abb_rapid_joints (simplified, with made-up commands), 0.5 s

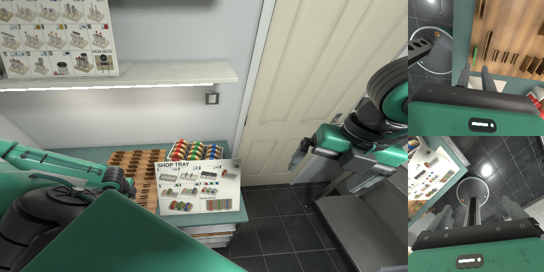R joints 108 41 -81 126 -67 98 -92, 402 -131 525, 0 0 -100, 0 -100 0, 110. L joints 31 100 -89 133 48 -45 -8, 220 462 137, 1 0 -100, 87 50 1, 25. Torso joints 874. Base. Head 26 43. Camera 127 38 811, 66 32 -68, 44 -90 0
T_ROB_R: MoveAbsJ [107.9,40.8,-81.3,126.2,-66.8,98.0,-91.9], v10, fine, tool0;
T_ROB_R: g_MoveTo 110.0;
T_ROB_L: MoveAbsJ [31.1,99.8,-88.7,133.4,48.1,-45.0,-8.3], v10, fine, tool0;
T_ROB_L: g_MoveTo 24.7;
Set_torso [874.4];
Set_base [0.0,0.0,0.0];
Set_head [26.1,43.0];

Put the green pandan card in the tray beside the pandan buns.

T_ROB_L: MoveAbsJ [30.1,98.0,-89.9,131.9,45.8,-44.1,-6.2], v40, fine, tool0;
Set_base [-0.1,0.1,0.0];
Set_head [26.0,42.9];
